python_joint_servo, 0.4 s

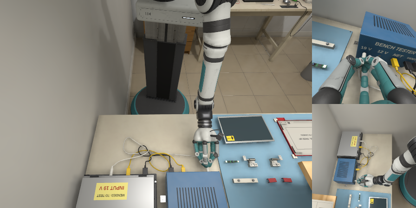R joints -33 79 88 24 -52 124, 682 310 855, 88 18 -44, -12 -81 -57, 0, tips 0 -6 144, 8 0 146, 2 6 146, -5 11 146, -10 -5 147. Torso joints 860. Base. Camera 878 130 1525, -56 -11 -82, -20 98 0
arm.servo_j([-0.578, 1.385, 1.541, 0.422, -0.916, 2.170])
arm.gripper.move(0.000)
arm.move_thumb(0.000, -0.006, 0.144)
arm.move_index(0.008, 0.000, 0.146)
arm.move_middle(0.002, 0.006, 0.146)
arm.move_ring(-0.005, 0.011, 0.146)
arm.move_little(-0.010, -0.005, 0.147)
torso.move(0.860)
base.move(0.000, 0.000, 0.000)

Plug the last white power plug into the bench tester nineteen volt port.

arm.servo_j([-0.569, 1.393, 1.505, 0.422, -0.890, 2.158])
arm.gripper.move(0.031)
arm.move_thumb(0.000, 0.016, 0.126)
arm.move_index(-0.027, 0.009, 0.113)
arm.move_middle(-0.018, -0.025, 0.113)
arm.move_ring(0.014, -0.019, 0.116)
arm.move_little(0.026, 0.009, 0.115)
